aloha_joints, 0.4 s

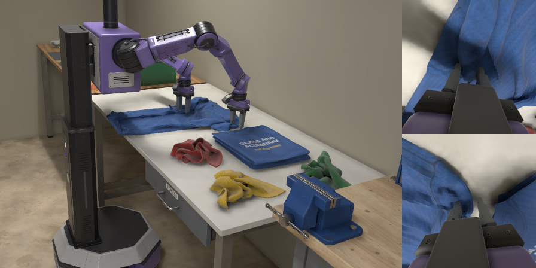R joints 114 18 24 80 -29 -52 13, 571 -228 819, 0 0 -100, 46 -89 0, 39. L joints 70 28 89 107 -78 -103 141, 411 31 824, 0 0 -100, 48 -88 0, 39. Torso joints 744. Base. Camera -436 -1926 1546, 41 84 -37, 91 -42 5
[1.227, 0.480, 1.557, 1.860, -1.354, -1.804, 2.458, 0.41, 1.990, 0.315, 0.411, 1.394, -0.507, -0.912, 0.230, 0.42, 0.744, 0.000, 0.000, 0.000]

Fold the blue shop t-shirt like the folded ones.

[1.228, 0.480, 1.556, 1.859, -1.352, -1.804, 2.458, 0.44, 1.990, 0.314, 0.411, 1.394, -0.508, -0.911, 0.230, 0.42, 0.744, 0.000, 0.000, 0.000]
